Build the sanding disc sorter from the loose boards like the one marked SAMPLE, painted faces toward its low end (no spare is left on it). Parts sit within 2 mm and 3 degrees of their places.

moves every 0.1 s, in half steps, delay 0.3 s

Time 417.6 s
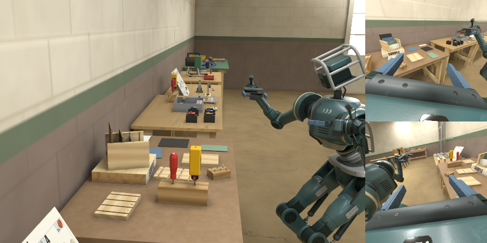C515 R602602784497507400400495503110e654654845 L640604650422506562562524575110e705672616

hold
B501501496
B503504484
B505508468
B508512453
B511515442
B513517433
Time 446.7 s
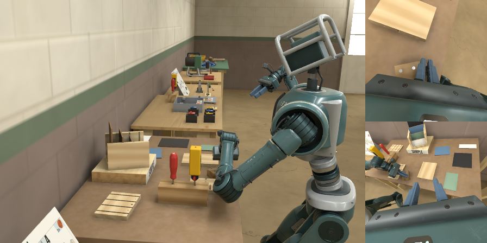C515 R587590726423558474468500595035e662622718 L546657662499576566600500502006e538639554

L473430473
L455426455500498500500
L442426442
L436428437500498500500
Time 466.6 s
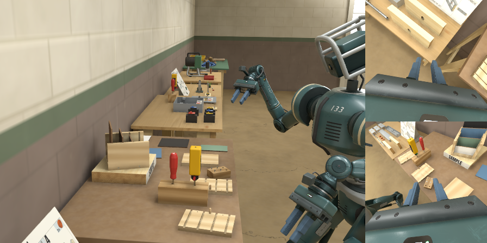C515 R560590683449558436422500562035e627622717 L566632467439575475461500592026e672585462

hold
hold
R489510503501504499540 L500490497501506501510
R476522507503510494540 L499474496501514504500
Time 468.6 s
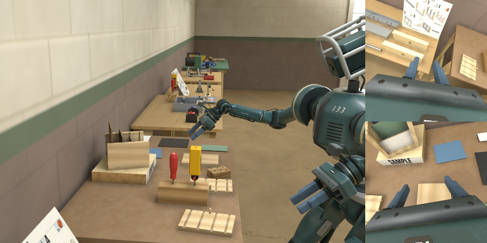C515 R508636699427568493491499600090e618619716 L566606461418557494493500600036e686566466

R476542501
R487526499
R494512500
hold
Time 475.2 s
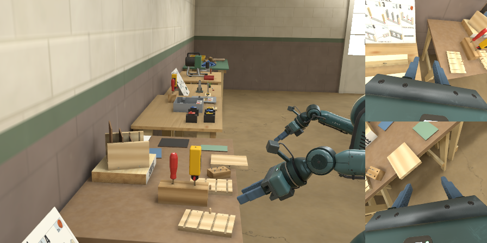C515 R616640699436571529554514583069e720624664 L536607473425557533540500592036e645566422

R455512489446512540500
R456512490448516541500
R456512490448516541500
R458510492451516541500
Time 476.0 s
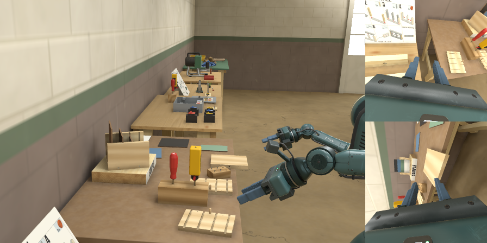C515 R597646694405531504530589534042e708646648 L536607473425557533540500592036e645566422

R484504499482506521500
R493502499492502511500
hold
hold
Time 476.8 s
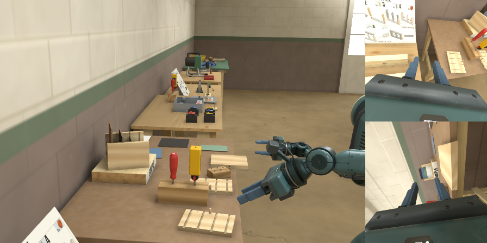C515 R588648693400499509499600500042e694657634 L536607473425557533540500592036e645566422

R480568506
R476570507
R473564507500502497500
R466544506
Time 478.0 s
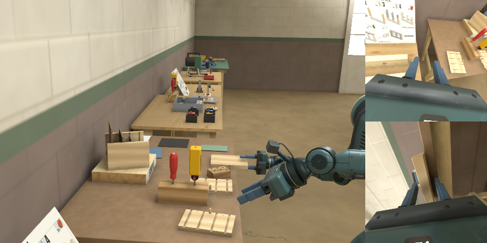C515 R569669696401500510500600500042e673656634 L536607473425557533540500592036e645566422

R496500501
hold
hold
R496500501500500500460
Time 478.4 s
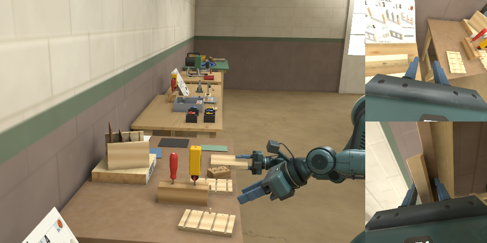C515 R565669697401501510501600500042e668655635 L537606473425557533540500592036e645567422

R496500501500500500460
R496500501501502501460
hold
hold
R496494501499500501463
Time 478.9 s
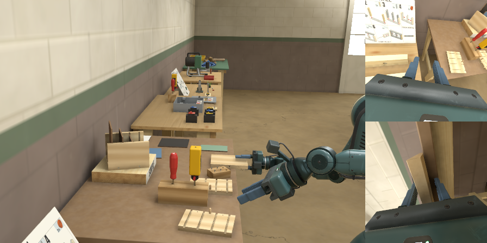C515 R565669697401501510501600500042e668655636 L537606473425557533540500592036e645567422

R496488501500500503500
hold
hold
hold
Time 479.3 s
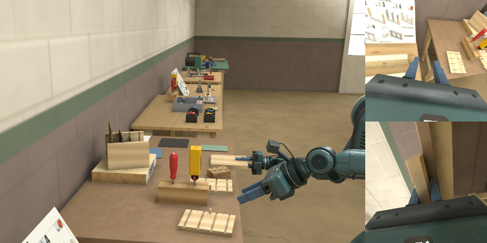C515 R565669697401501510501600500018e668655636 L537606473425557533540500592036e645567422

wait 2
R496496499
R496490499
R496478499
R496464499
R497450500
R497444500
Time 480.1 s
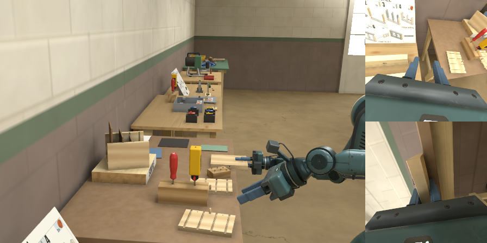C515 R565669697401501511501600500018e669655635 L536607473425557533540500592036e645567422

R500460500
R500472500
hold
R501494499
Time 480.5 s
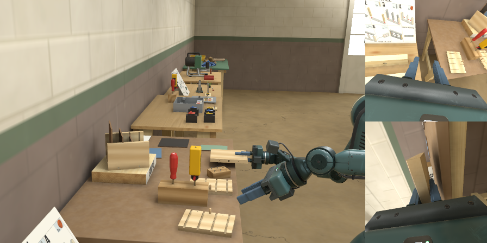C515 R565661697401501511501600500018e671655637 L536607473425557533540500592036e645567422

hold
hold
hold
R500490500e496492496 L500492500e500492500
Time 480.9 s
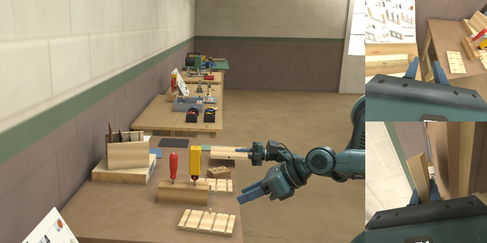C515 R565657697401501511501600500018e672655638 L536607473425557533540500592036e645567422

R500476500e496478496 L500478500e500476500
R500460500e497464497 L500462500e500462500
R500450500e500458500 L501452499e500458500
R500444500e501456501 L501448499e501456499
R501450499e501458501 L500450500e500458500
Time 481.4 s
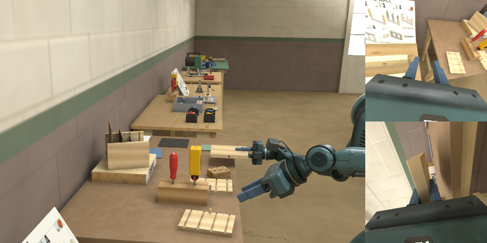C515 R565655697401501511501600500018e672653638 L536604473425557533540500592036e645564422

R501456499e500458500 L500456500e500458500
R500458500e499458499 L500458500e500458500
R500456500e499458499 L500460500e500458500
R500456500e499458499 L500460500e500458500
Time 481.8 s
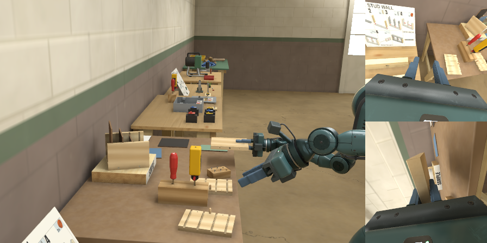C515 R565644697401501511501600500018e673644638 L536594473425557533540500592036e645555422

R500456500e497458497 L500458500e500458500
R500464500e496458496 L501464499e500458500
R500478500e494466494 L500478500e500466500
Re496484496
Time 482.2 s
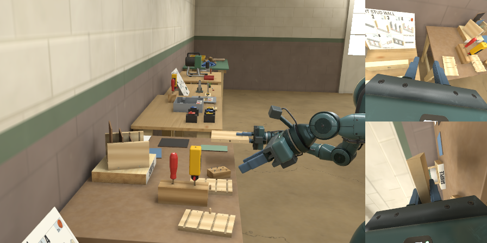C515 R565635697401501511501600500018e673634638 L536585473425557533540500592036e645546422

R500498497 L500502500
hold
hold
R500496500
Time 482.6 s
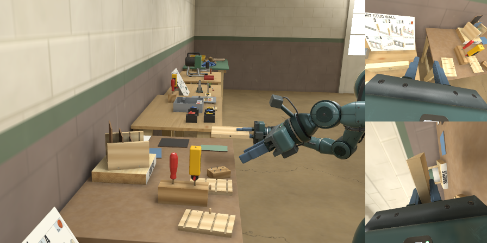C515 R565631697401501511501600500018e672628638 L536580473425557533540500592036e645540422

B500502501
B498508503
B495516506
B493523508
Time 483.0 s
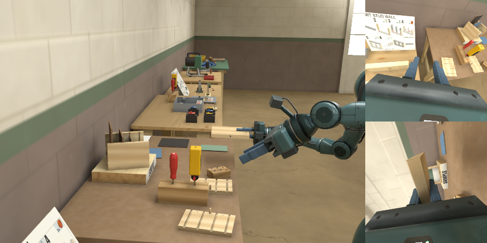C515 R565631697401501511501600500018e672628638 L536580473425557533540500592036e645540422

B493526509
B493524508
B495518506
B498509503
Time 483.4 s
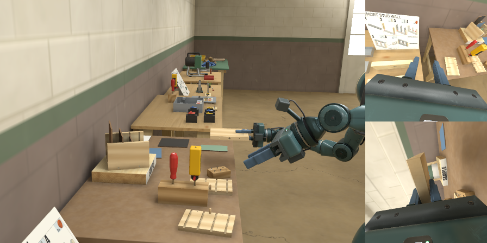C515 R562631687400501509501600500018e671628631 L538580463424557531538500593036e647540415

hold
hold
hold
hold
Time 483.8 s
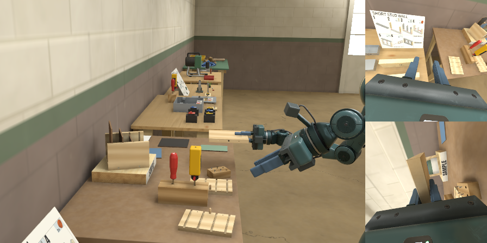C515 R560630678400501507501600500018e670628623 L539580453424557530537499593036e649540406

hold
hold
hold
Re511496514
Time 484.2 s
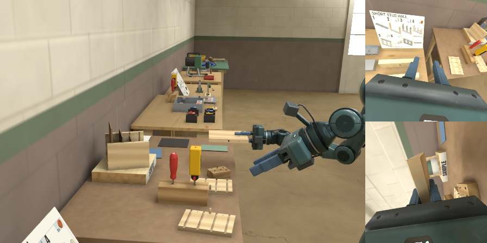C515 R560631679400501507501600500018e670628623 L539580454424557530537500593036e649540407

Re524492530
Re528488537
R501500499e527486535
Re524484535
R500500494497500500500e520486528 L500504503500502500464
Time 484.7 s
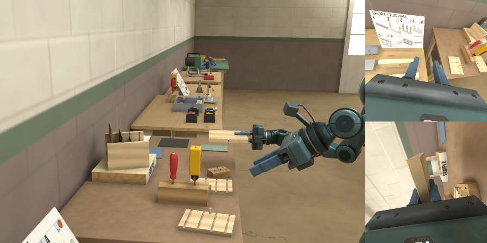C515 R560631679400501508501600500018e672627626 L539580454424557530537500593036e649540407

R497500489493500501500 L499510516499508499500
R493502473483500503500 L497524537500518497500
R483504449467500504500 L495544562499532496500
R476506428455500503500 L493558583499542496500
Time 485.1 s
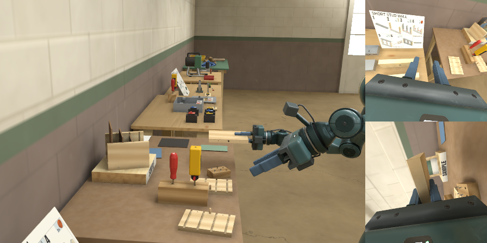C515 R560631679400501508501600500018e677624633 L539580455424557531537500593036e649540407

R471506415448500504500 L493566598499548496500
R470506411443500506500 L495566602500552497500
R470508408441500506500 L495566602501552499500
R470506411442500504500 L493566600503552500500
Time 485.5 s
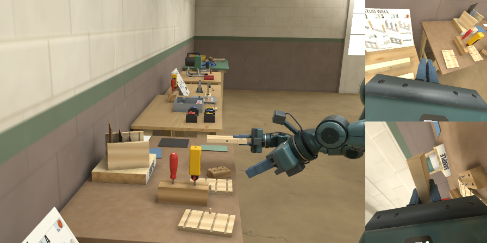C515 R557632669400501508499598478018e679625632 L538588467434560545556500583000e641550406

R469506410442500504500 L496566603504552501500
R469506410443500506500 L497566602507552504500
R470506411443500506500 L497560593509548506500
R471506410442500507500 L497554582509542506500
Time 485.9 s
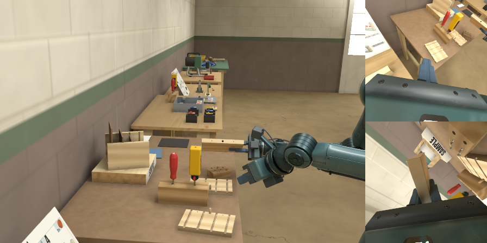C515 R550634651400501509495580440018e677627627 L537602488456560567582498557000e626571412

R469506410442500507500 L497538559506530506500
R470508411443500506500 L500522534503518503500
R473506417446500506500 L501508513501508501500
R477508427453500507500 L500502503
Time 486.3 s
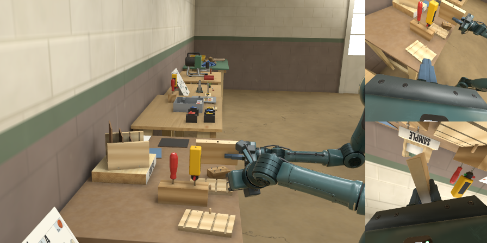C515 R543636631400500510491547412018e672631617 L537615508480555581597499524000e614589426

R483506449467500504500
R489504469480500503500
R496500487
R500498497499500501500
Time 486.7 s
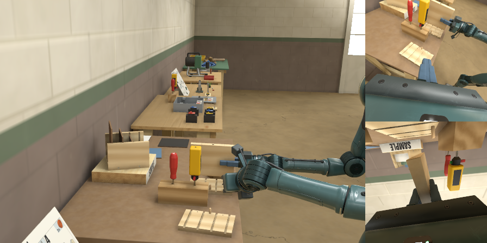C515 R537638614401499510490509401018e666633599 L537618513487553584599500516000e611592431

hold
R500498500
R501500499
R501502499
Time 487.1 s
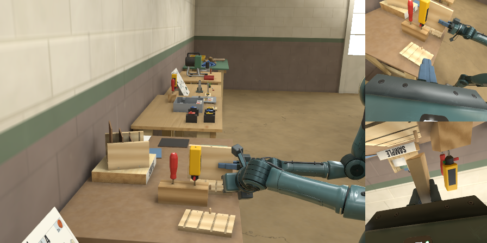C515 R535639610401500511489500401018e664633594 L537618513486553584599500516000e611592431

R503508500500500500500
R504512499
R504516499
R504512499500502500500
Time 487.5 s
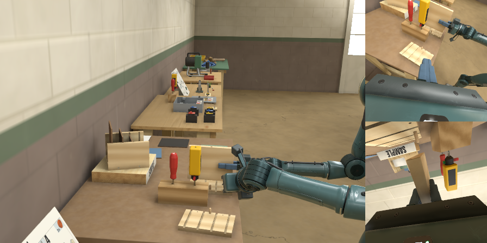C515 R535640610401500511489500401018e664633594 L537618513486553584599500516000e611592431

R504506499
R501502499500500500500
hold
hold
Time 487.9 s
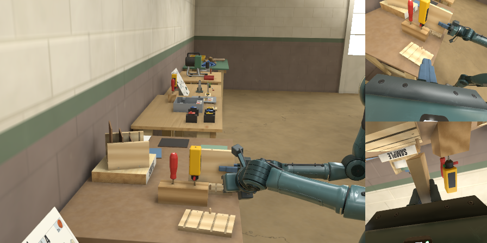C515 R536643609401501511489500401018e664633592 L537618513486553584599500516000e611592431

hold
hold
hold
R500496500
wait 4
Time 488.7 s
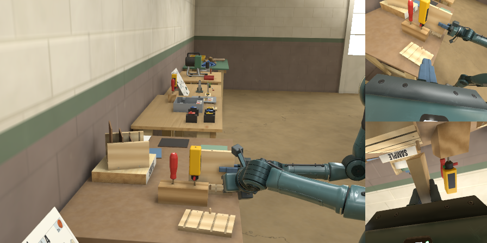C515 R536643609401501511489500401018e664633592 L537618513486553584599500516000e611592431

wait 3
Re503500511
hold
R501500501
R501502501
R501506501
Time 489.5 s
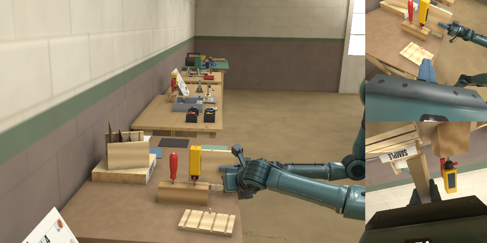C515 R536643609401501511489500401018e664633593 L537618513486553584599500516000e611592431

R500510500
R500510500
R500510500
R500508500
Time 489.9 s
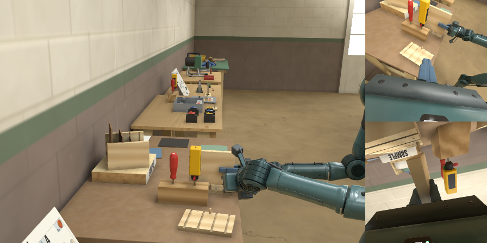C515 R536644609401501511489500401018e665633594 L537618513486553584599500516000e611592431

R500510500
R501514501
R501516501
R500518503
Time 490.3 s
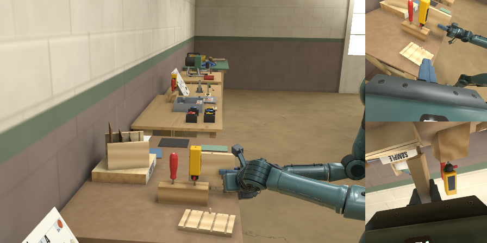C515 R536646609401500511489500401018e664633593 L537618513486553584599500516000e611592431

R500522503
R500524503
R500528503
R499502501500500500500
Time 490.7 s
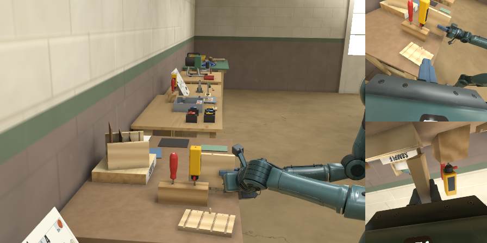C515 R536647609401500511489500401018e664633593 L537617513486553584599500516000e611592431

hold
hold
hold
hold
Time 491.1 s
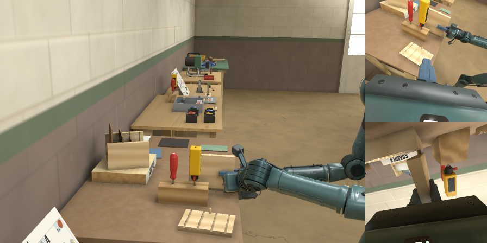C515 R536648609401501511489500401018e663633593 L537618513486553584599500516000e611592431

hold
R500502500
R500506500
R500512500
R500516500
R500522500
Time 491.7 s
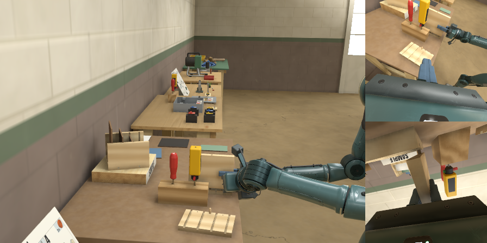C515 R536648609401500511489500401018e663633593 L537618513486553584599500516000e611592431

R499502501
hold
hold
R500502500
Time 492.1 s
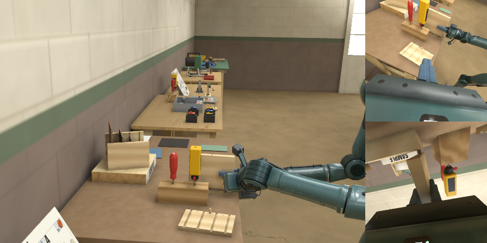C515 R536648609401499511489500401018e663632593 L537617513486553584599500516000e611592431

hold
hold
R500500500
R500496500
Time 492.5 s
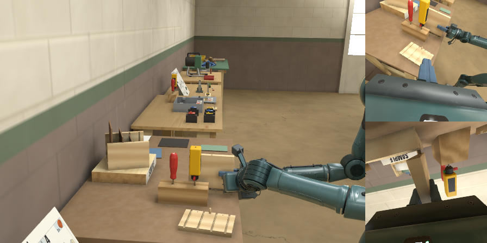C515 R536648609401500511489500401018e663633593 L537618513486553584599500516000e611592431

R500486500
R500472500
R500456500
R501448499
R501454499
R500464497
